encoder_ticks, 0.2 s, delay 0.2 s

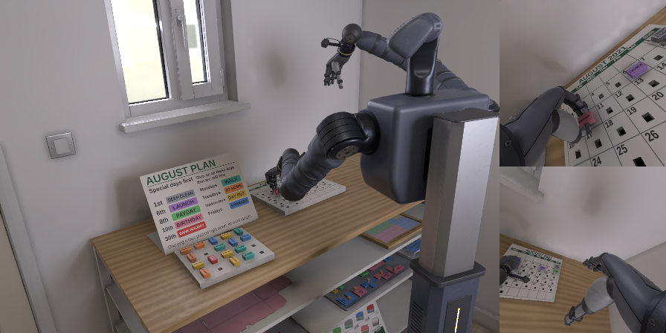R joints 108 18 -72 77 -110 97 -125, 614 -55 516, 0 0 -100, 100 0 0, 96, tips 15 -12 123, 21 106 124, 4 106 125, -13 107 122, -28 104 102. L joints 42 9 -33 61 -1 -65 48, 706 177 53, 7 2 -100, -94 -32 -7, 17, tips 15 -30 124, 24 -62 125, 6 -62 125, -10 -43 56, -22 -42 51. Torso joints 765. Base. Camera -792 725 745, 90 -26 -34, -29 -95 -6
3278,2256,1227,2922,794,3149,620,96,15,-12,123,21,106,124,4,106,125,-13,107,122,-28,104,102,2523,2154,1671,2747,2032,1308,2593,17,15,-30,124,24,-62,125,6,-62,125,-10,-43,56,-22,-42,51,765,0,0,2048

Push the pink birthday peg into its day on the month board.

3278,2256,1227,2922,794,3149,620,96,15,-12,123,21,106,124,4,106,125,-13,107,122,-28,104,102,2522,2153,1671,2744,2031,1314,2594,2,16,-44,120,22,-56,123,6,-56,123,-10,-43,56,-21,-41,51,765,0,0,2048
